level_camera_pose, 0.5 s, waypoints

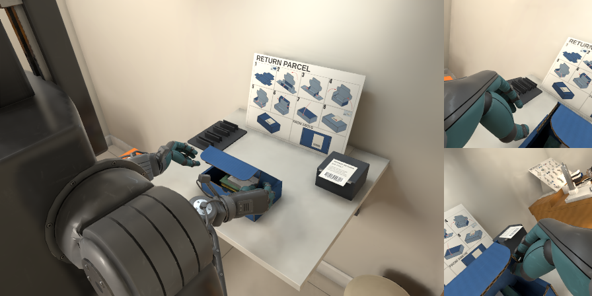R 63 601 643, 30 39 87, 95 -9 -29, 0, tips 15 39 124, 20 56 125, 4 53 126, -12 51 121. L -132 593 781, 75 59 29, 29 10 -95, 30, tips 15 -24 124, 21 -69 125, 4 -69 126, -13 -70 122. Base. Camera 1525, -4 58 81, 100 8 0
R516650411530539587595491471000t500500500i500500500m500500500r500500500 L467648445575559529529510405030t500500500i500500500m500500500r500500500 B500500500

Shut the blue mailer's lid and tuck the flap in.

R515651411529540587596491472000t501509496i500490496m500495498 L472638455551586493470510405043t500507500i500494500m500494500r500494500
